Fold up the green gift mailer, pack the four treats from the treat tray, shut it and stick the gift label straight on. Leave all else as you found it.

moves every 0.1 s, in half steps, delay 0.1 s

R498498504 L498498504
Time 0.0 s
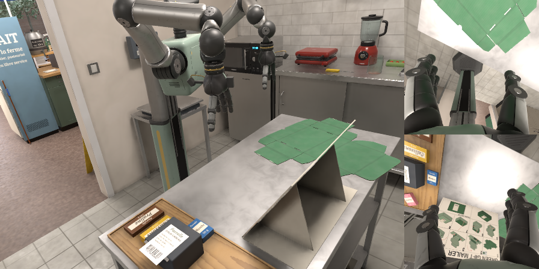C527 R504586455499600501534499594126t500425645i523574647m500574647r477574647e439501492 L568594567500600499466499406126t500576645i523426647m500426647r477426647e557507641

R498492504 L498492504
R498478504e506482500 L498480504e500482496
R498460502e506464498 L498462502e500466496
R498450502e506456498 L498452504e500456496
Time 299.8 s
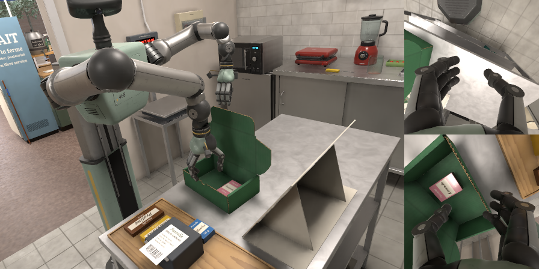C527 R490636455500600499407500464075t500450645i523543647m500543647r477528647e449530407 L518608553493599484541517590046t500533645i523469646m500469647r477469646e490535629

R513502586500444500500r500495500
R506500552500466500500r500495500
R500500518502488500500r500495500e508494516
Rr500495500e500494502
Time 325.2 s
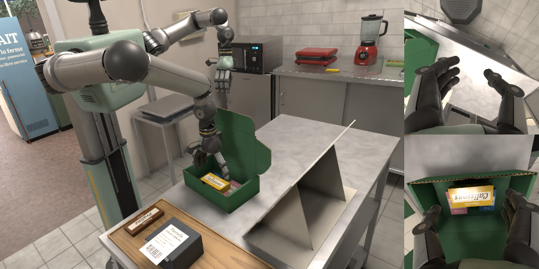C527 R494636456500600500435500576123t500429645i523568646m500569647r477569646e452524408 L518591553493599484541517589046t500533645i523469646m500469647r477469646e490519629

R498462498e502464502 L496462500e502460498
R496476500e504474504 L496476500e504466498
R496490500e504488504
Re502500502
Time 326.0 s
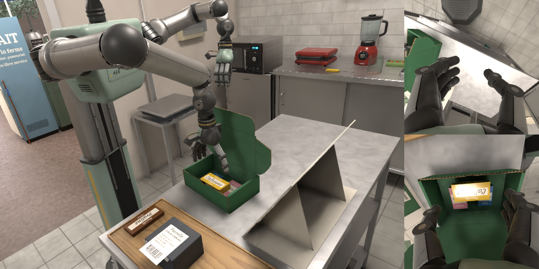C527 R494630456500600500435500576123t500429645i523568646m500569647r477569646e452519409 L519585553493599484541517589046t500533645i523469646m500469647r477469646e490513629

Rt500492496i500509497m500508497r500508497
Rt500481490i500520491m500520491r500520491
Rt500473483i500528485m500528485r500527486
Rt500475483i500525485m500525485r500525485
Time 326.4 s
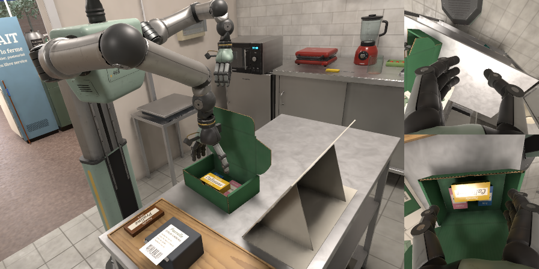C527 R494630456500600500435500576126t500419640i523581642m500582642r477581642e452519409 L518585553493599484541517589046t500533645i523469646m500469647r477469646e490513629

Rt500483487i500516489r500516489
Rm500507494
hold
hold
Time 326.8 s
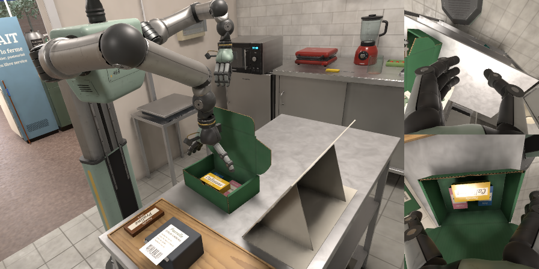C527 R494630456500600500435500576126t500399626i523601629m500601629r477601629e452519409 L518585553493599484541517589046t500533645i523469646m500469647r477469646e490513629

R458502476500526500500t500503503i500497502m500497502r500497502
R418506455500552500500t500507506i500493505m500494504r500493505
R402508447502564500500t500510509i500489507m500491506r500489507
R400508447502566500500t500512510i500488508m500489507r500488508
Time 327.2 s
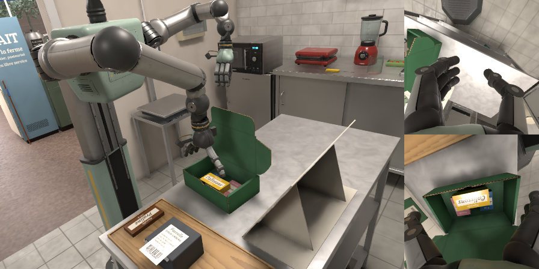C527 R483631450500600500456500590126t500402629i523597632m500597632r477597632e443521398 L519585553493598484541517589046t500533645i523469646m500469647r477469646e490513629

R402508447500564500500t500512509i500489507m500488508r500489507e429510439
R404508449500564500500t500511508i500492505m500490506r500492505e426510445
R406508449500564500500t500506504i500493504r500493504e418510445
R404508447500564502500t500505503i500495503m500495503r500495503
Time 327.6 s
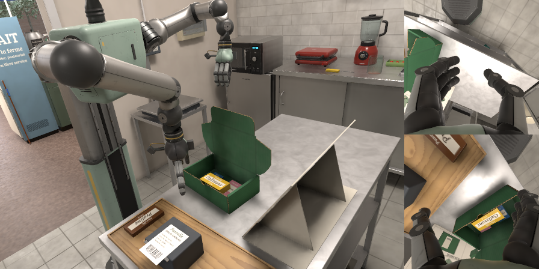C527 R465633440501600500497500600126t500413638i523586639m500586639r477586639e431523387 L518585553493599484541517589046t500533645i523469646m500469647r477469646e490513629

R402508447502564502500t500502501i500498501m500499501r500498501
R402510447502564500500e382532453
R402510447500564500500t500499500i500501500e370536461
R410508451500560500500t500503502i500499501m500498501r500499501e376522475
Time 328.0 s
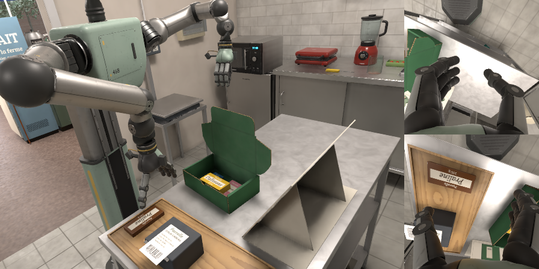C527 R442635427500600501550499587126t500416640i523582642m500583641r477582642e400529374 L518585553493599484541517589046t500533645i523469646m500469647r477469646e490513629

R444504470500536500500t500500501i500500501m500499501r500501500e424508491
Rt500503502i500499501m500499501r500501500
R500498500498502502500t500501500i500499500r500499500
Rt500501500i500499500m500499500r500498501
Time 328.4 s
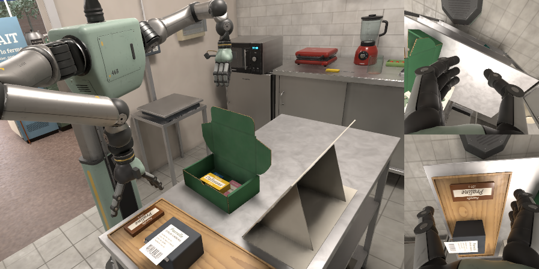C527 R432636422501600500568499573126t500417641i523582642m500582642r477583642e390530373 L518585553493599485541517590046t500533645i523469646m500469647r477469646e491512629

hold
R498504500
R498526498e502524500
R500550498e504540500
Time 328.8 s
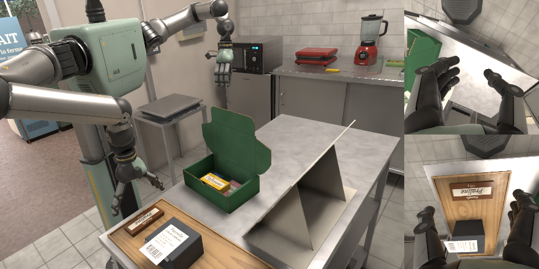C527 R433637422500600500568500573126t500418641i523581642m500581642r477581643e390532373 L518585553493599484541517589046t500533645i523469646m500469647r477469646e490512629

R500558498e510536502
R500552500
R498548500
R496546500
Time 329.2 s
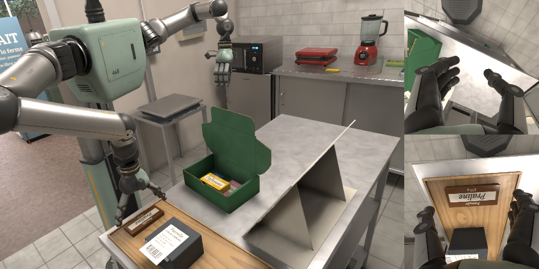C527 R433648421500600500568500573126t500418641i523581642m500581642r477581643e392538373 L518585553493599485541517590046t500533645i523469646m500469647r477469646e490512629

R496538500
R498528500
R498514502
hold
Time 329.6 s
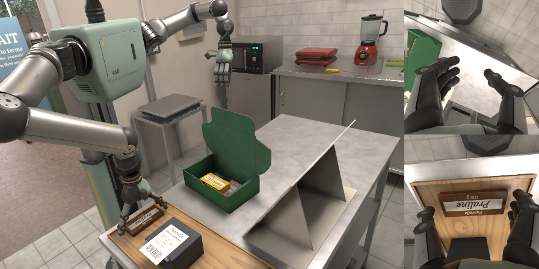C527 R433657421500600500568500573126t500418641i523581642m500581642r477581643e394542374 L518585553493599484541517590046t500533645i523469646m500469647r477469646e490513629

hold
R498500500
Rt500501501i500499501r500499501
R498500500t500504503i500496503m500497503r500496503
R498500500t500505503i500495503m500497502r500495503
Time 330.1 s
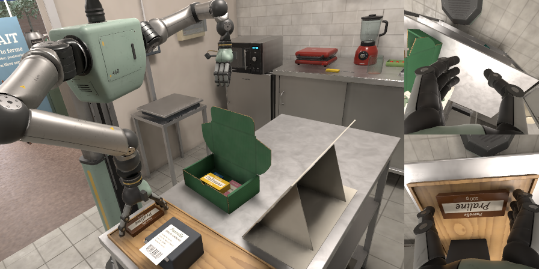C527 R433657422500600500568500573126t500418642i523580643m500581643r477580644e394542374 L518585553493599484541517589046t500533645i523469646m500469647r477469646e490512629

R498502500t500506503i500494503m500496503r500494503
R498502500t500506502i500493502m500493503r500493502
R498502502t500504501r500494501
Rt500502501m500494502
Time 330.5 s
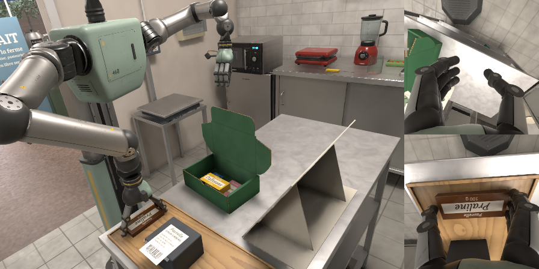C527 R433658422500600500568500573126t500425645i523573646m500574646r477572646e394543374 L518585553493599484541517590046t500533645i523469646m500469647r477469646e490512629

Rt500497498i500495500m500495500r500499500
Rt500496498i500499500m500495500
Rt500500501i500499500m500501500r500499500
Rt500507503i500498501m500501500r500496501
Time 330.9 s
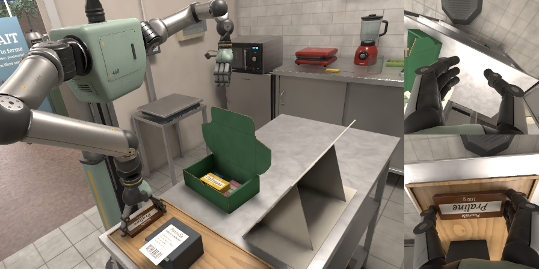C527 R433658422500600500568500573126t500421643i523571646m500570647r477571646e394543374 L518585553493599485541517589046t500533645i523469646m500469647r477469646e490512629

Rt500513505i500493502m500495502r500492502
Rt500515505i500492502m500492502r500492502
Rt500512504i500491502r500491502
hold
R498494500t500512504
R498474500i500493502m500495501r500493502
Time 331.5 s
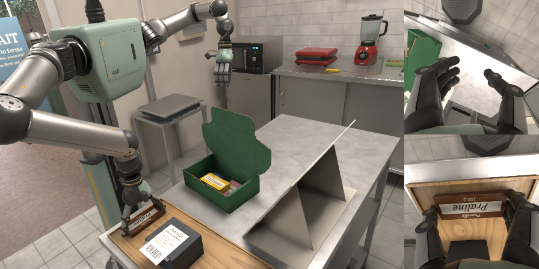C527 R433658422500600500568500573126t500424645i523569647m500569647r477568647e394543374 L518585553493599484541517590046t500533645i523469646m500469647r477469646e490512629

R498446500
R500420500e484458492
R500404502e486452494 L496498502
R510404508500494500500e498454496
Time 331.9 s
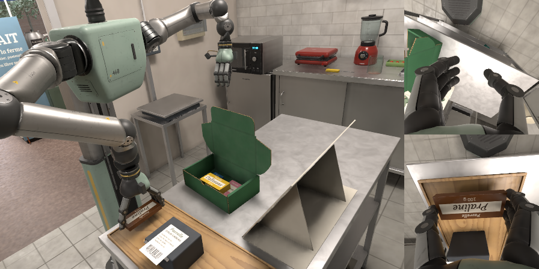C527 R433645421500600500568500573126t500425645i523569646m500569647r477569647e390535373 L518585553493599485541517590046t500533645i523469646m500469647r477469646e490512629

R524420516500486500500e524460500
R552456534500470502500
R578486549500454502500
R592500557500446500500
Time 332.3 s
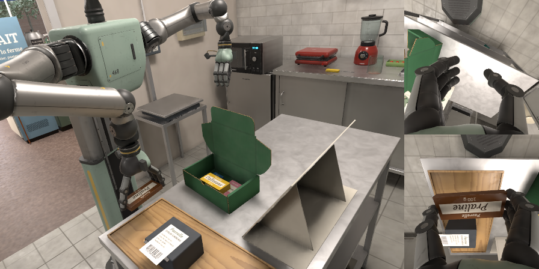C527 R441631426500600500556500583126t500425645i523569646m500569647r477569647e404529375 L518585553493599485541517590046t500533645i523469646m500469647r477469646e490513629

R592502557500446500500
R588502557500446500500
R586500557500448498500e600494553
R586500557500448498500e597492561
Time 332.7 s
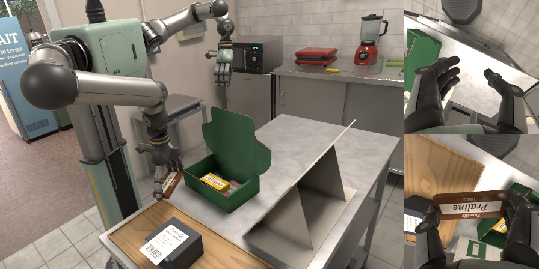C527 R461632438499600500518500598126t500425645i523569646m500569647r477569647e428529385 L519585553493599485541517590046t500533645i523469646m500469647r477469646e490513629

R588500555500446498500
R588502553500448498500
R588502553500448498500
R586500553500448498500
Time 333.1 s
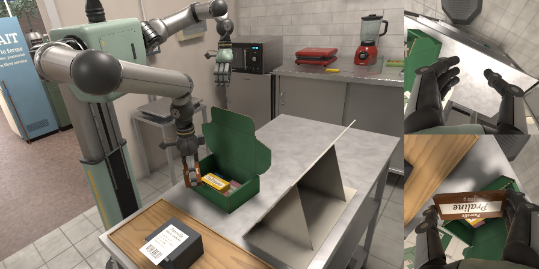C527 R479633449500600500483500599126t500425645i523569646m500569647r477569647e441529395 L518585553493599484541517590046t500533645i523469646m500469647r477469646e490512629

R586500553500446498500
R586500553500448498500e561490585
R582500551500450498500e555488586
R550498532500468498500e530498556
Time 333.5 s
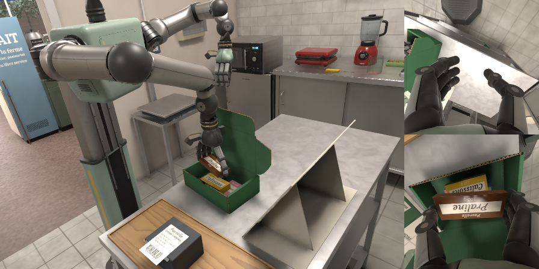C527 R498634461500600500446499584126t500425645i523569646m500569647r477569647e455528412 L518585553493599485541517590046t500533645i523469646m500469647r477469646e490512629

R514498508 Le502500498
hold
R496496496
R494510498
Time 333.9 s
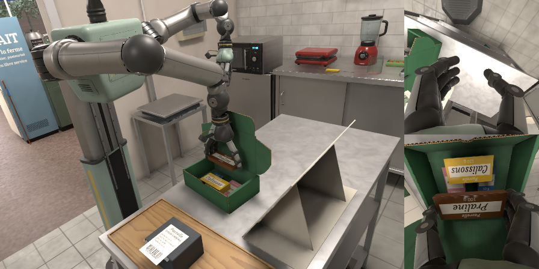C527 R505633465500600501435500576126t500425645i523569646m500569647r477569647e459526418 L518585553493599484541517589046t500533645i523469646m500469647r477469646e490512629

R504536504498498500500
R506570506
R504576506500498500500
R500564500
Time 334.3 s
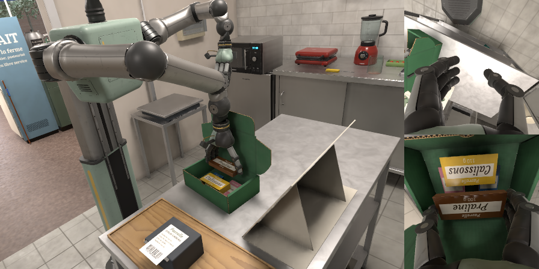C527 R506642466500600500434500575126t500425645i523569646m500569647r477569647e461532422 L518585553493599484541517589046t500533645i523469646m500469647r477469646e490512629

R498542498
R494526498500500498500
R496510500
hold
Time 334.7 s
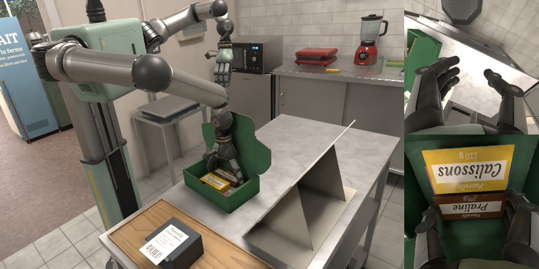C527 R506653466500600500434500575126t500425645i523569646m500569647r477569647e461539424 L518585553493599484541517589046t500533645i523469646m500469647r477469646e490512629

hold
R498500500t500506502i500496501m500497501r500496501
Rt500499500i500500501m500500501r500500501
Ri500501500m500501500r500501500
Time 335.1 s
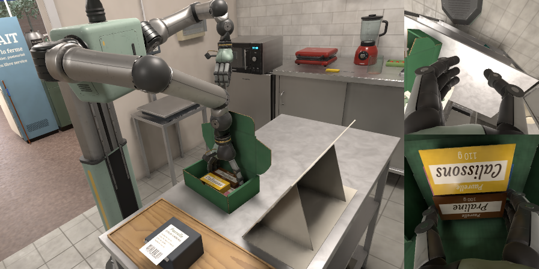C527 R506653466500600500434500575126t500424644i523569646m500569647r477569647e461540424 L518585553493599484541517589046t500533645i523469646m500469647r477469646e490512629

Rm500501500r500501500
Rt500501500i500501500m500501500r500501500
Rt500500499i500501500m500501500r500501500
Rt500495497i500505499m500505499r500505499
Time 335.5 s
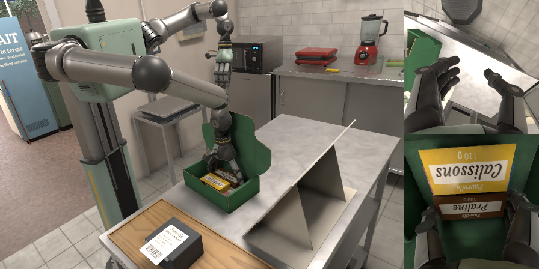C527 R506653466500600500434500575126t500423644i523571646m500571647r477571647e461540424 L518585553493599484541517589046t500533645i523469646m500469647r477469646e490512629

Rt500493495i500508497m500507497r500508497
Rt500495497
Rt500498499i500504498m500504498
Rt500501501
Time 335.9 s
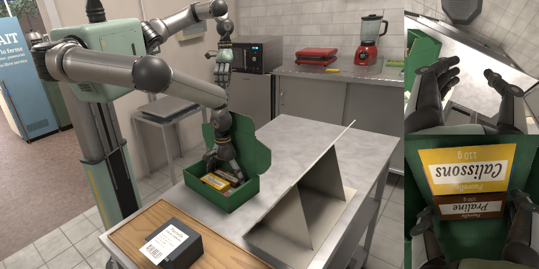C527 R506653466500600500434500575126t500417641i523579644m500578644r477579644e461540424 L518585553493599484541517589046t500533645i523469646m500469647r477469646e490512629

hold
hold
Rt500501501
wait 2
R496466498 L500494470500506500500t500496499i500503500m500504500r500503500
R492434498500498500500 L502492442498512502500t500495499i500505500m500505500r500505500
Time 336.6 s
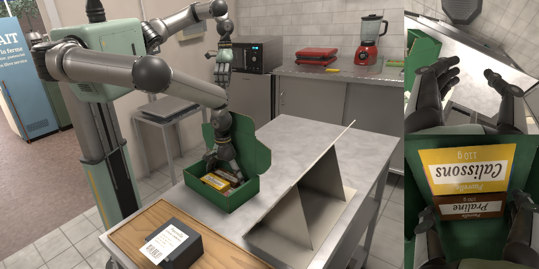C527 R506651466500600500434500575126t500419642i523579644m500579644r477579644e461538423 L519585551493599484543517589045t500532645i523469646m500470647r477469646e492511627

R480418496500494500500 L503490430498512502500t500495500
R460416496500490500500 L503490430498512502500t500496500i500501500m500502500r500502500
R436422505500482500500 L503490430496514500500t500488497i500505499m500506499r500505499
R420434515498474502500 L501488432496514500500t500498500i500501500m500501500r500501500
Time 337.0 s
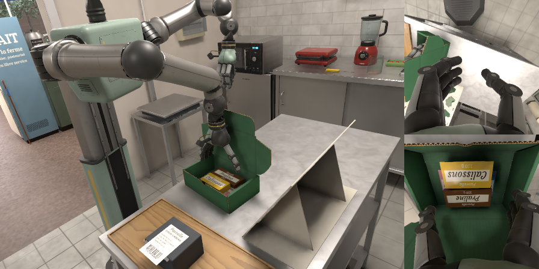C527 R499633466501600500428501569126t500419642i523579643m500579644r477579644e458526416 L520583536490598484551519584034t500526645i523474646m500475647r477473646e500505615

R426442521498462502500 L501490434496512502500t500502500m500499500
R442446522498452500500e494450500 L503490434496512502500t500505501e527476438
R452450520496448500500 L505490434498514502500
R452450520496446500500 L505490432498514500500
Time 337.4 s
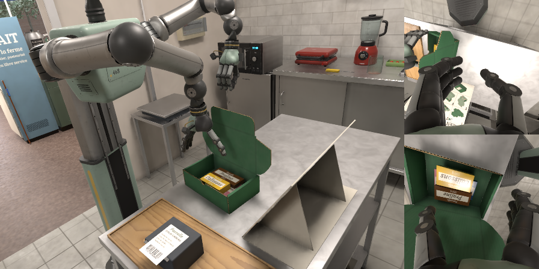C527 R485622470502600498409502542126t500419642i523579643m500579644r477579644e455516414 L521581522486598483559521578035t500527645i523475646m500474646r477474646e506500602

R456454522498446500500 L503490432496512500500
R460456526498446500500 L503490430496512500500
R462458532496446500500 L503490430496514502500
R464462534496446498500 L503490434498514502500
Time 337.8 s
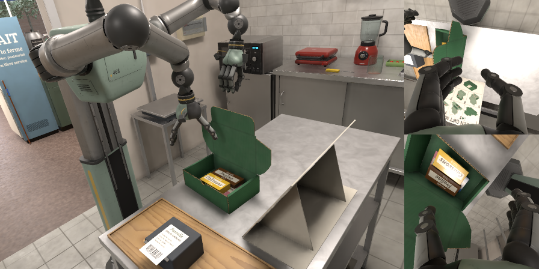C527 R477612476503600496400503502126t500419642i523579643m500579644r477579644e455508417 L523579507484597483566524571036t500528645i523475646m500474646r477474646e510497589

R466460536498446498500 L503490434498512500500e509486428
R470462532498448498500 L501490434498512500500e507488432
R474468534498446498500 L495494434498510500500e507494434
R482472538498446498500 L485502434498506500500e505500438
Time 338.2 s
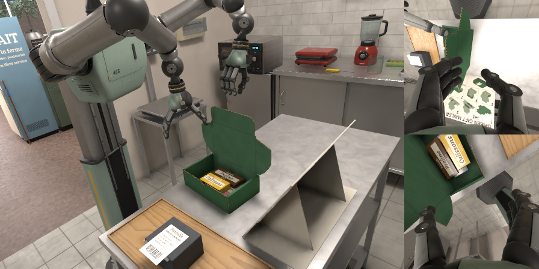C527 R472605482506600496406504467126t500419642i523579643m500579644r477579644e455502420 L524578494481597483572525565036t500528645i523475646m500474646r477474646e512495578

R490478540500448498500 L477508438
R504484544500452498500e506482532 L471510440498500500500
R536496550500470498500 L469510440
R562506551500490498500 L472512446
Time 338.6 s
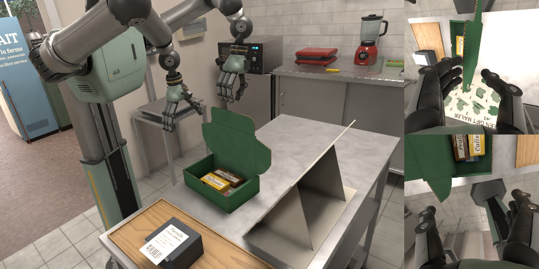C527 R474602493509600498425505434126t500419642i523579643m500579644r477579644e458497430 L518580479481597483573526564036t500528645i523475646m500474646r477474646e513496563

R548508534500498500500 L482506464
R518502512
hold
hold
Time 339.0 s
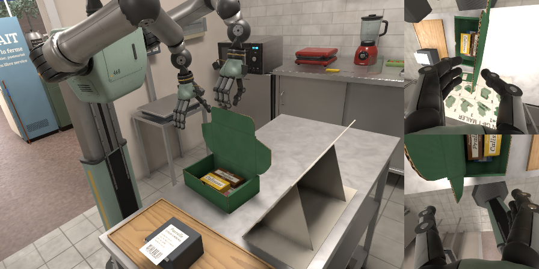C527 R481603498508600498426505433126t500419642i523579643m500579644r477579644e460498435 L516581474481597483573526564036t500528645i523475646m500474646r477474646e513497559

L494498500
hold
Rt500504502i500498502m500497502r500497502 L498510498
R498500496t500505503i500496503m500495503r500496503 L498530496
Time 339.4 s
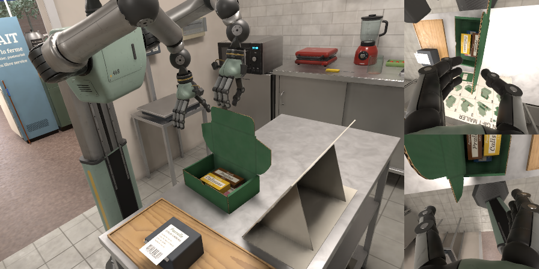C527 R480603498509600498426505433126t500420642i523579644m500579644r477579644e460498435 L516582474481597483573526564036t500528645i523475646m500474646r477474646e513498559

R496500494500502500500i500495503r500495503 L496544494500502500500
R494498492t500504502i500497501m500497501r500497501 L494548492
Rt500512504i500493502m500493502r500493502 L494536494
Rt500500499i500499500m500499500r500499500
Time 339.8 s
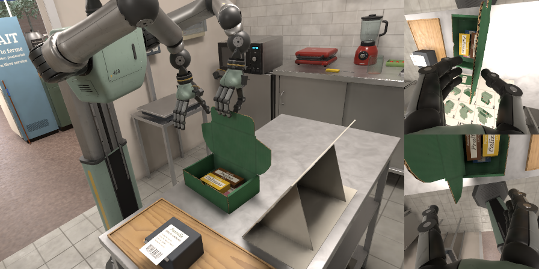C527 R480603496508600498425505434126t500426646i523574646m500573647r477573647e459498434 L516592473480597483573526563036t500528645i523475646m500474646r477474646e515503557

Rt500504501i500497501m500497501r500497501 L496500500
Rt500495498i500502499m500503499r500502499
hold
L498502500t500497500i500503500m500503500r500503500
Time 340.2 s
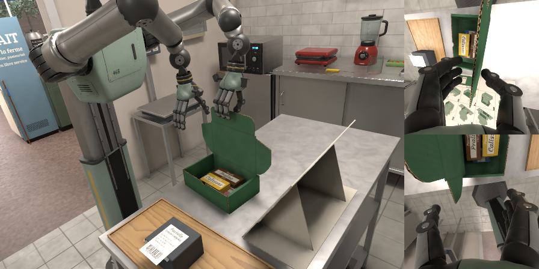C527 R480603496508600498425505434126t500426645i523573646m500573647r477573647e459498434 L516592473481597483573526563036t500528645i523475646m500474646r477474646e515503557

Ri500501500 L498510500t500496500i500504500m500505500r500504500
Rr500501500 L496512500t500496500i500504500r500504500
L496508500t500496500i500504500m500505500r500504500
L496504500t500496500i500504500m500505500r500504500
